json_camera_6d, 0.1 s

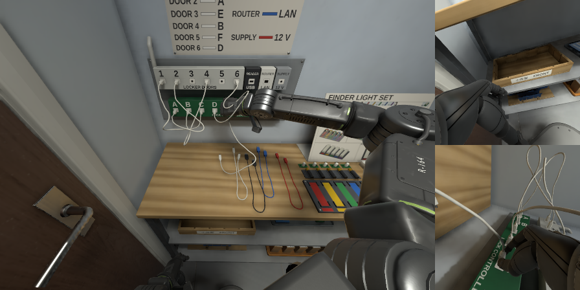R 43 -135 610, 2 -15 99, -100 -1 2, 2, tips 14 29 104, 14 49 105, 6 38 53, -9 36 47, -18 35 43. L -103 442 506, 39 76 53, 28 45 -85, 81, tips 13 10 103, 18 -89 104, 3 -90 105, -11 -90 102, -24 -88 86. Base. Head -24 40. Camera 1326, 0 -77 -64
{"right": {"position": [0.043, -0.135, 0.610], "rotation": [-0.008, 0.989, 0.151, -1.000, -0.011, 0.016], "gripper": 0.002, "thumb": [0.014, 0.029, 0.104], "index": [0.014, 0.049, 0.105], "middle": [0.006, 0.038, 0.053], "ring": [-0.009, 0.036, 0.047], "little": [-0.018, 0.035, 0.043]}, "left": {"position": [-0.103, 0.442, 0.506], "rotation": [0.880, -0.474, 0.034, 0.276, 0.451, -0.849], "gripper": 0.081, "thumb": [0.013, 0.010, 0.103], "index": [0.018, -0.089, 0.104], "middle": [0.003, -0.090, 0.105], "ring": [-0.011, -0.090, 0.102], "little": [-0.024, -0.088, 0.086]}, "base": [0.000, 0.000, 0.000], "head": [-0.420, 0.699]}

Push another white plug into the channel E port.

{"right": {"position": [0.042, -0.135, 0.612], "rotation": [-0.006, 0.930, 0.368, -1.000, -0.011, 0.012], "gripper": 0.000, "thumb": [0.015, 0.038, 0.101], "index": [0.015, 0.039, 0.102], "middle": [0.006, 0.038, 0.053], "ring": [-0.009, 0.036, 0.047], "little": [-0.018, 0.035, 0.043]}, "left": {"position": [-0.103, 0.442, 0.507], "rotation": [0.880, -0.473, 0.035, 0.276, 0.449, -0.850], "gripper": 0.081, "thumb": [0.013, 0.010, 0.103], "index": [0.018, -0.089, 0.104], "middle": [0.003, -0.089, 0.105], "ring": [-0.011, -0.090, 0.102], "little": [-0.024, -0.088, 0.086]}, "base": [0.000, 0.000, 0.000], "head": [-0.419, 0.699]}
